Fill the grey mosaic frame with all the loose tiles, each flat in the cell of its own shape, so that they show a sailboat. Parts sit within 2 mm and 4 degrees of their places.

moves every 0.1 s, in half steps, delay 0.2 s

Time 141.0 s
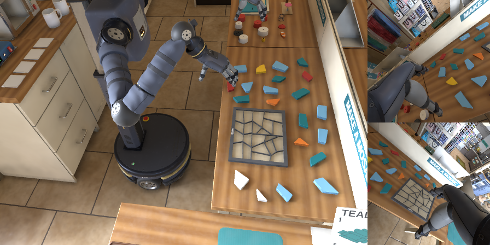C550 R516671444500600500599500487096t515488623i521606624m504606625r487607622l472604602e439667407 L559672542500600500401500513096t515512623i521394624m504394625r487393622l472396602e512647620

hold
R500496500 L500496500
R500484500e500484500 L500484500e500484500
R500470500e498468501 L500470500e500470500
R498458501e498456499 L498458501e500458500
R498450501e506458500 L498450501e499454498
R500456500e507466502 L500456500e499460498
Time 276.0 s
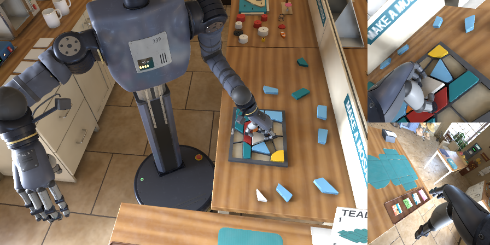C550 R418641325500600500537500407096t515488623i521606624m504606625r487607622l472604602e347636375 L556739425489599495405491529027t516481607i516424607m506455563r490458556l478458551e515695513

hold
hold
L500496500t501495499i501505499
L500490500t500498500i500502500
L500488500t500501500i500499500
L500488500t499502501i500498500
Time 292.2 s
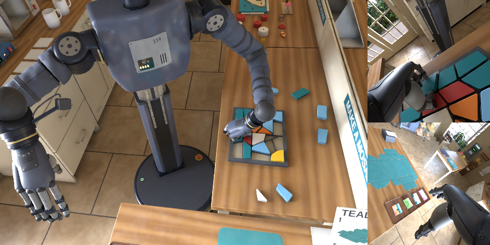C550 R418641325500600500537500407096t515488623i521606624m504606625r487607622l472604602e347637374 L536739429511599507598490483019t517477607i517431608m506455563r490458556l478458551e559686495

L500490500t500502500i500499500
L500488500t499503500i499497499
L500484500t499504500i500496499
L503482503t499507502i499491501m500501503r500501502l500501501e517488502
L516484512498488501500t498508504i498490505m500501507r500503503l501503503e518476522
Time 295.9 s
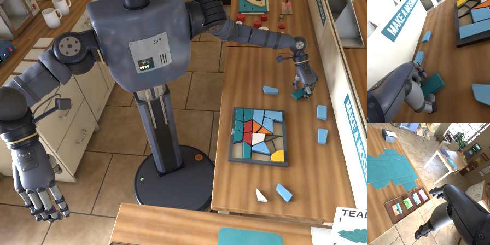C550 R418641325500600500537500407096t515488623i521606624m504606625r487607622l472604602e347637374 L615741487501600498464502593028t516483607i516424608m506456574r490460566l479461559e534678530

Li500505500
Lt500502500i500502500
Lt499501499i500502499
Lt500497499i501504498m500500498r500499498l500500498
Lt500494499i501505498m500500497r500500497
Lm500500497l501500497
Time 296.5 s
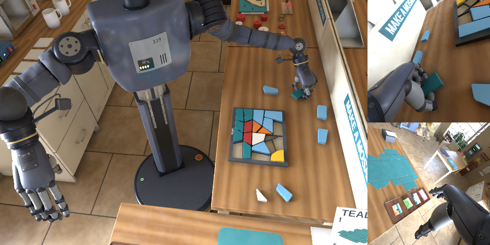C550 R418641325500600500537500407096t515488623i521606624m504606625r487607622l472604602e347637374 L615742487501600498464502593023t517481607i517429608m506456574r490460566l479461559e534679529

L500500500t501493499i501506499m500500497r500500497
Lt501493498m500500497r500500497l501500498
Li501507498m500500497r500500497l500500498
Lm500500497r500500497l500500498e509484510
Le514472521
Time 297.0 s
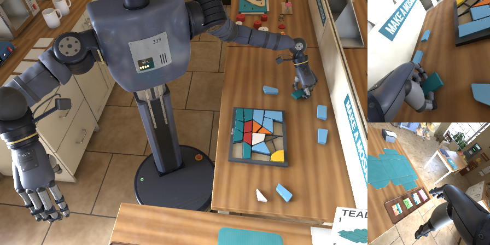C550 R418641325500600500537500407096t515488623i521606624m504606625r487607622l472604602e347637374 L615742487501600498464502593021t517479607i517430608m506456569r490460562l479461556e534679529

Lm500500497r500499497l500499498e514470521
L500492500
L498484499
L489474489500496500500t500494498m500499498r499499499l500499498
L472468474502492499500
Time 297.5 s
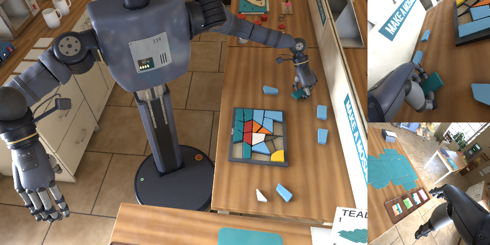C550 R418641325500600500537500407096t515488623i521606624m504606625r487607622l472604602e347637374 L615741487501600498464502593020t517478607i517430607m506456565r490459558l479460553e536673533

L443470449501482498500
L415476426501474496500r500499499e418524504
L404486414501470496500e403552479
L405494410501468496500e405558462
L407498411503468495500e411550456
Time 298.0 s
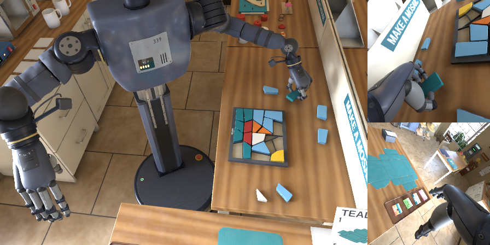C550 R418641325500600500537500407096t515488623i521606624m504606625r487607622l472604602e347637374 L603734476503600500452502588021t517478607i517430607m506455563r490458557l478459551e524673537

L407500411500470494500e422536459
L408500413500470494500e433528460
L406500414500468494500e437528453
L406498414500468494500e440530446
L408498413500470494500e444528441
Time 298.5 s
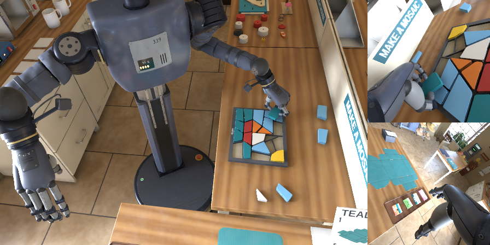C550 R418641325500600500537500407096t515488623i521606624m504606625r487607622l472604602e347637374 L577734452508600502428504570021t517478607i517430607m506455563r490458556l478459551e501686525

L408500413500470494500e454526438
L408502413498468494500e469526438
L408502415498468494500e486530435
L411502417500470494500e504532432
L431504436498478494500e514526444
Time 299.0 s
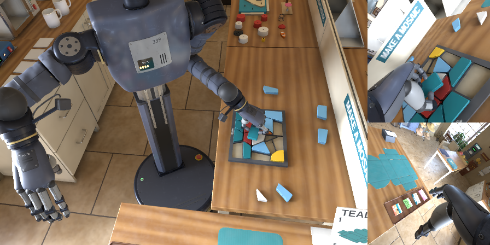C550 R418641325500600500537500407096t515488623i521606624m504606625r487607622l472604602e347637374 L550734427512599504411509545021t517478607i517430607m506455563r490458556l478459551e487693509

L458508460499486496500e515518465
L481508482e511510480
Le505504495
hold
hold
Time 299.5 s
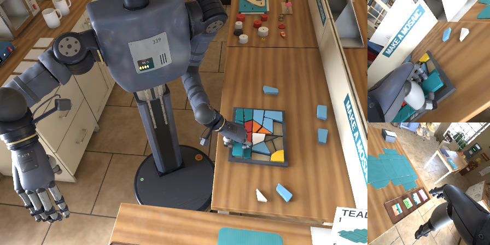C550 R418641325500600500537500407096t515488623i521606624m504606625r487607622l472604602e347637374 L534735412516598506405514528021t517478607i517430607m506455563r490458556l478459551e489699496

L500498500500500500500
hold
L500504500
L501512502500498500500e515502502
L501516504e523504502
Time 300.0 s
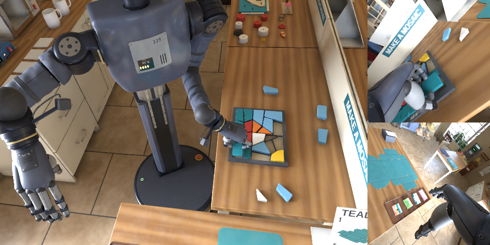C550 R418641325500600500537500407096t515488623i521606624m504606625r487607622l472604602e347637374 L534735413516599506405514528021t517478607i517430607m506455563r490458556l478459551e489699496

L502516501502498499500e523504502
L500512500e521504501
L498504499500500500500e521504501
L498502499e521504501
Le521504501
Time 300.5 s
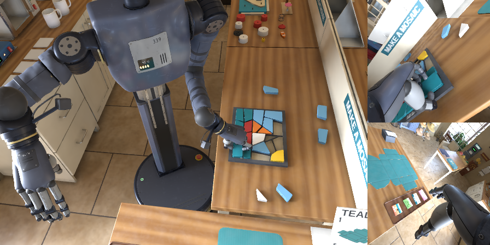C550 R418641325500600500537500407096t515488623i521606624m504606625r487607622l472604602e347636374 L535739413516598507405514526021t517478607i517430607m506455563r490458556l478459551e494700497

hold
Li501506499r500499499l500499500
hold
hold
hold
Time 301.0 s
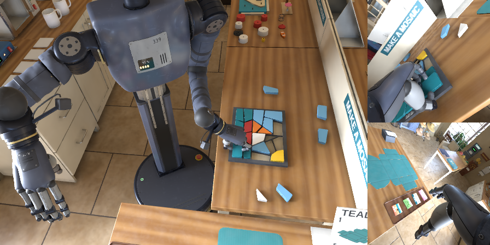C550 R418641325500600500537500407096t515488623i521606624m504606625r487607622l472604602e347637374 L534739413516598507405514527021t517478607i517430607m506455563r490458556l478459551e498701497

hold
hold
L501500502
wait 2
L500498500t500495498i500505499e515502500
Lt500498499i500502499e523504502
L502494499t500501500i500499500e523504500
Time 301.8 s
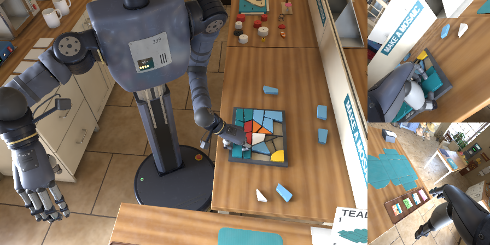C550 R418641325500600500537500407096t515488623i521606624m504606625r487607622l472604602e347637374 L534739413516598507405514527021t517478607i517429608m506455563r490457556l478458551e497701497

L500490500t500502500i500498500e520504499
L500484500t499504500i500497500e520502499
L501480498500498500500t499505500i500496500e521504492
L505484482498490501500i499494499m500501505r500502504l500502503e519510470
L512488459496480501500i499496499m500502507r500501503l500501503e502516439
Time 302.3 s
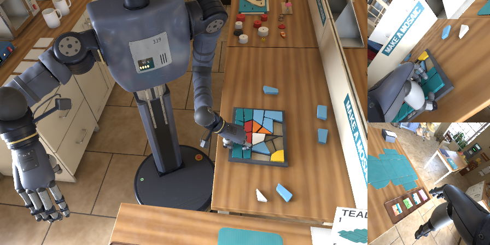C550 R418641325500600500537500407096t515488623i521606624m504606625r487607622l472604602e347637374 L534737413516598507405514527024t517480607i517427608m506455563r490457556l478458551e503702497

L522492421493460504500m500502508r500502507l501502506e489522385
L530494390489442507500m500500506r500501504l501501503e515518336
L534496375489436507500m500499504e546500319
L538498373491434506500r500500502l500500502e553476322
L538500380491436506500e526456331
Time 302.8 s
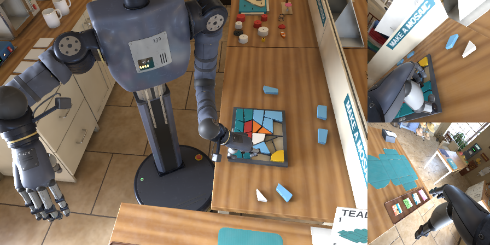C550 R418641325500600500537500407096t515488623i521606624m504606625r487607622l472604602e347637374 L539734397512599505401512496030t516484607i516422607m506457572r490459562l479460556e506706472

L533502387491440506500m500500501r500500502e510440346
L522508413495454505500r500500502l500500502e513442382
L514512444497470505500r500500502e521456424
L509510473497486503500e515476465
L506504492498496501500
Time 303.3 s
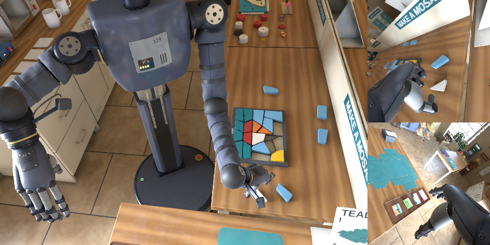C550 R418641325500600500537500407096t515488623i521606624m504606625r487607622l472604602e347637374 L547735365504600503418505443030t516484607i516422607m506456574r490460565l478460558e514694429

hold
hold
hold
hold
L498510501t501495499i501505500
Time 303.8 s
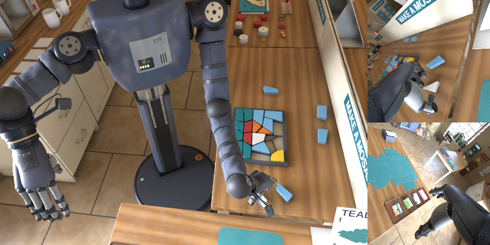C550 R418641325500600500537500407096t515488623i521606624m504606625r487607622l472604602e347637374 L548736362502600502422503437030t516484607i516422607m506456574r490460566l478460559e516691424

L499518502498502501500e508504506
L499520502i501505500e512504507
L500518500t500497500i500505500e511502501
L499514498i500505500e510500499
L500510500t500498500i500505500e510498499
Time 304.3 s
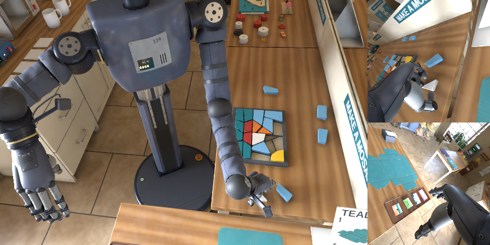C550 R418641325500600500537500407096t515488623i521606624m504606625r487607622l472604602e347637374 L548739362502600502422503438023t517480606i517426607m506456574r490460566l478460559e517691425

L501506502t500498500i500505500
Lt501497500i501505500
L500500500t501497500i501505500
Lt501496500i501505500
Lt500496500i500505500
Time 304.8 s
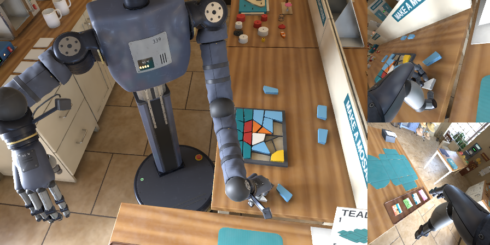C550 R418641325500600500537500407096t515488623i521606624m504606625r487607622l472604602e347636374 L548742362502600502422503438016t517476606i517434608m506456574r490460566l478460559e519691425

L500500500t500496500i500505500
Lt500501500i500501500
Lt500498499i500503498m500500499r500500499l501500499
Lt500496498i501505497m500500497r500500497l501500497
Lt500494498
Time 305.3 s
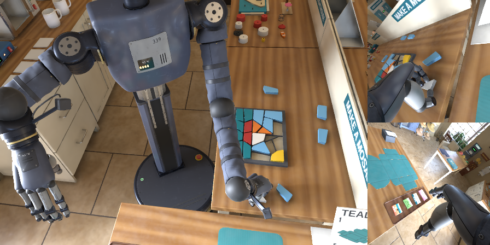C550 R418641325500600500537500407096t515488623i521606624m504606625r487607622l472604602e347636374 L548742362502600501422503438010t517473607i518439608m507456574r490460566l478460559e519691425

L500498500i501506497m500500497r500500497
L500492500t500496498m500500497r500500497l500500498
L501484504500502500500t500497498m500500497l501500498e511502503
L506474515501512502500m500500497r500500497l501499498e510516522
L510468530501524504500m500500497r500500497l500499498e501530548
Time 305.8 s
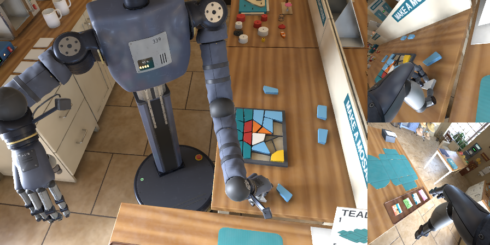C550 R418641325500600500537500407096t515488623i521606624m504606625r487607622l472604602e347636375 L548741362502600501422503438009t518471607i518438608m507456570r490460562l479460556e519691425

L520472559501542504500e515544585
L527480582500558506500m500500497r500499497l500500498e542548621
L530490595498570509500e560540645
L532496601498576509500m500500497l500499498e569522660
L532500603498578509500e573500669
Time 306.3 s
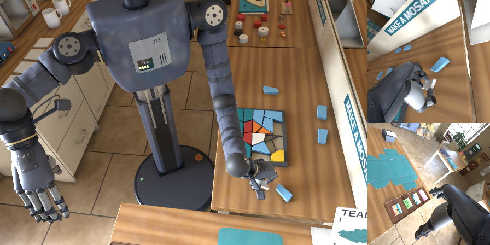C550 R418641325500600500537500407096t515488623i521606624m504606625r487607622l472604602e347637374 L552734374499600502406500465009t518471607i518438608m507456566r490459558l479459553e525700444

L530500602496578509500t498497498m500499499r499499499e579472673
L530498602494576510500
L532498603493576512500
L532502601492576510500
L531504599491574511500
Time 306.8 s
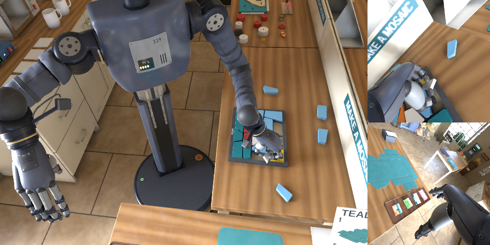C550 R418641325500600500537500407096t515488623i521606624m504606625r487607622l472604602e347637374 L560734402492600502408491538009t518471607i518438608m507456563r490458556l478458551e545696491

L526504578492560510500e556370597
L518504551493538506500
L511506526495520504500
L505504509
hold
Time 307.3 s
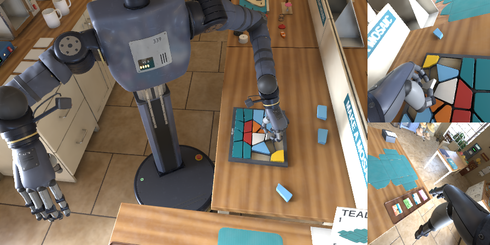C550 R418641325500600500537500407096t515488623i521606624m504606625r487607622l472604602e347637374 L567735425485599503447489584009t517471607i518438608m507455563r490458556l478458551e562664523

hold
hold
L501508502501502498500
L499516502
L499516502
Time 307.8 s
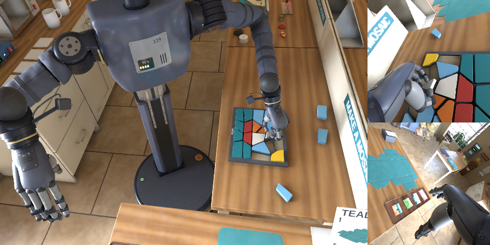C550 R418641325500600500537500407096t515488623i521606624m504606625r487607622l472604602e347637374 L567735426484599502450490586009t517471607i518438608m507455563r490458556l478458551e563662524

L500512500
L506508500
L511504501
hold
hold
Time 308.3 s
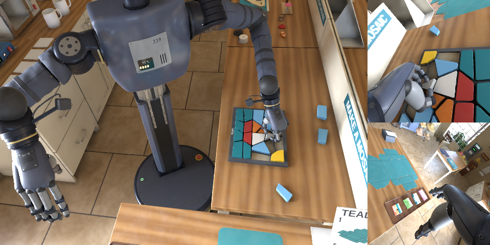C550 R418641325500600500537500407096t515488623i521606624m504606625r487607622l472604602e347637374 L567738427485599503450490586009t517471607i518438608m507455563r490458556l478458551e562663523

hold
Lt500499499i501504498
Lt500501500i500501500
Lt500502500i500498500
Lt499503501i499497500
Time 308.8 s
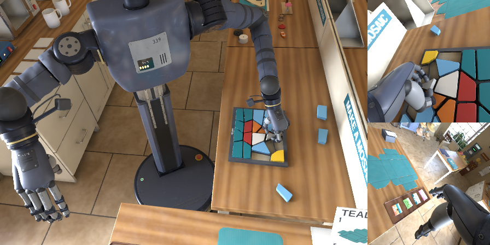C550 R418641325500600500537500407096t515488623i521606624m504606625r487607622l472604602e347637374 L568739427485599503451490586009t517471607i518437608m507455563r490458556l478458551e563663523

Lt499504501i499496500
Lt499505500i499494500m500501503r500501502l500501501
Lt500505499m500500506r500501506l500501503
Lt500504499i500497499m500501507r500501505l500501503
Lt500500499m500500506l501502506
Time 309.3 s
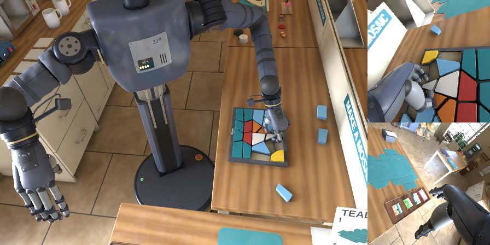C550 R418641325500600500537500407096t515488623i521606624m504606625r487607622l472604602e347637374 L568739427485599503450490586016t517475607i517433609m507456564r490458556l478459551e563663523

Lt500498500m500500505r500500502l501501504
L500496500r500500502l500500503
L500492500r500500502l500500502
L500488500i500501500r500500502
L498484501m500500501r500500502
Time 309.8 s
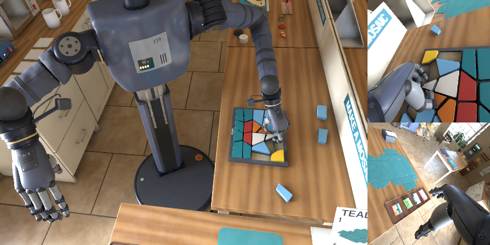C550 R418641325500600500537500407096t515488623i521606624m504606625r487607622l472604602e347637374 L568739427485599503450490586018t517476606i517430608m507456573r490459563l478461558e563663523

L498480501r500500502l501500501
L500476500
L499480498
L500490500
hold
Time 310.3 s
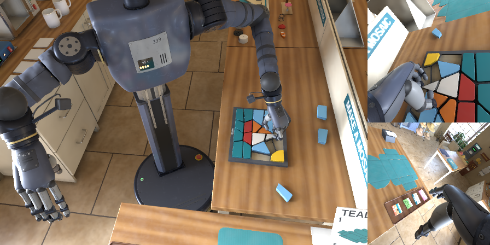C550 R418641325500600500537500407096t515488623i521606624m504606625r487607622l472604602e347637374 L568734427485599503450490586017t517476606i517431608m507456574r490459565l479461560e564660524

hold
hold
L517492508501494498500t500508500i499491500
L537484521501488496500t498513509i498483512
L567484540502476493500t498517516i498478518
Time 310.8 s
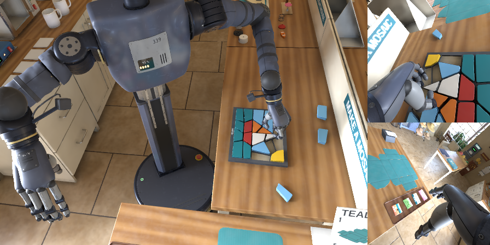C550 R418641325500600500537500407096t515488623i521606624m504606625r487607622l472604602e347637374 L569732427485599503450490586017t517476606i517431608m507456574r490459566l479461560e564659524

L594490555504464491500t497520516i499481514
L606494562502458491500t500516509e472496526
L610498561501458489500t501508503i500496501e464518518
L610500561501460489500t501503500e459538509
L608502562501460489500e469534502
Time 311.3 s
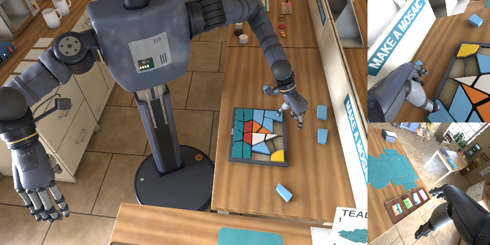C550 R418641325500600500537500407096t515488623i521606624m504606625r487607622l472604602e347637374 L592729440492600501426493567058t515502624i515403625m507456574r490459566l479461560e559657531

L608506562501458489500e486526494
L603508559499460490500t500501500e494524487
L577514545500470492500e498520486
L547516527500482494500
L522510511499490496500
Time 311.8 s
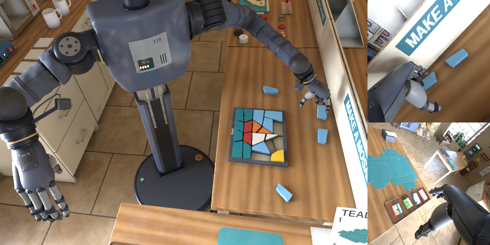C550 R418641325500600500537500407096t515488623i521606624m504606625r487607622l472604602e347637374 L621730457500600500406500535060t515504624i515402626m507456574r490459566l479461560e553664531

hold
hold
hold
L500512500500502500500
L500524500
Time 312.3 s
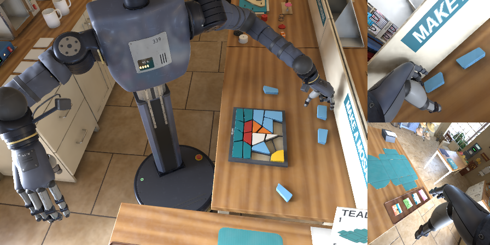C550 R418641325500600500537500407096t515488623i521606624m504606625r487607622l472604602e347637374 L625732459502600499404502529060t515504624i515402626m507456574r490459566l479461560e552667529

L500526500
L499520498
L499512498
hold
hold
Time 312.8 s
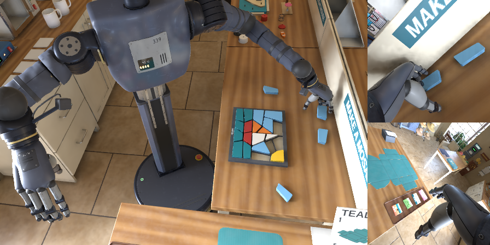C550 R418641325500600500537500407096t515488623i521606624m504606625r487607622l472604602e347637374 L625737459502600499405502530060t515504624i515402626m507456574r490459566l479461560e552669528

hold
L499498502t500495500i501504500
hold
L498502501i500503500
L498504501t500496499i500503499
L498506501t500496497i500504499
L500508500t500495495i500504498
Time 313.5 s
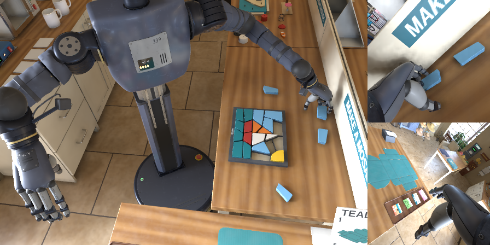C550 R418641325500600500537500407096t515488623i521606624m504606625r487607622l472604602e347637374 L625738459502600499405502530053t515500625i515406626m507456574r490459566l479461560e551669528

L500510500t500495493i500506493
L500510500t500496494i500506492
L498510501t500494491i500505493
L500508500t500494491i500504492
L500506500t500494492i500504493
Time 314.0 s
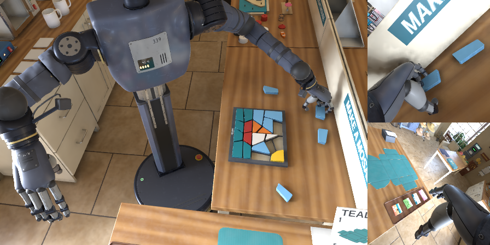C550 R418641325500600500537500407096t515488623i521606624m504606625r487607622l472604602e347637374 L625740459502600499405502530041t516491617i515415619m507456574r490459566l479461560e551670527

L500506500t500495495i500504493
Lt501496498i501505496
Lt501496499i501505498
Lt501495499i501504499
Li500505500
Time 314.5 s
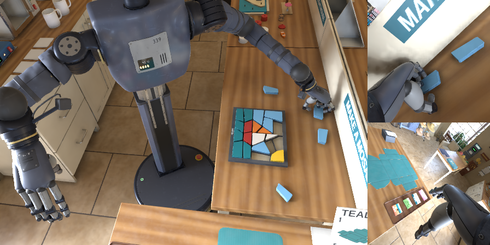C550 R418641325500600500537500407096t515488623i521606624m504606625r487607622l472604602e347637374 L625742459502600499405502530029t516483607i516421608m507456574r490459566l479461560e551671526

Lt500497500i500505500
Li501505500
Lt500499500i501505500
Li500500499
Lt500501500i500502499m500500499
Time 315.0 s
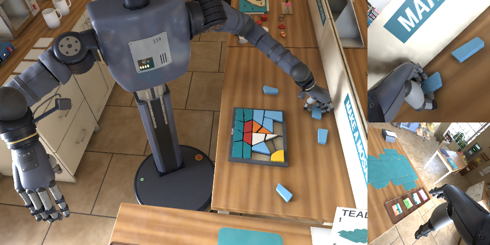C550 R418641325500600500537500407096t515488623i521606624m504606625r487607622l472604602e347637374 L625742459502600499405502530021t517478606i517428608m507456574r490459566l479461560e551671526

Lt500498499i500504498m500500497r500500498l500500498
Lt500496499i501506498r500500497
Lm500500497l501500497
L500498500t500494499i501507499m500500497r500500497
L500492500m500500497r500500497l501499497
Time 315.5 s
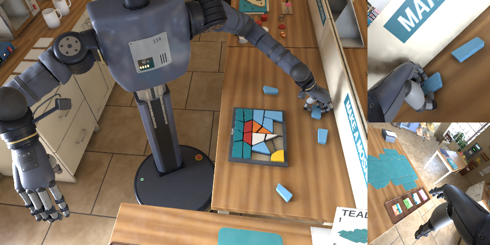C550 R418641325500600500537500407096t515488623i521606624m504606625r487607622l472604602e347637374 L625742459502600499405502530019t517478606i517431607m507456572r490459564l479461558e551671526

L499484498500504500500t501494498i501507498m500500497
L493472496501514502500m500500497r500500497l500500498
L485466492501528502500m500500497l500500498
L472470487501556502500
L460476482499576504500t500494498m500500497r500499498l500499498e566372521
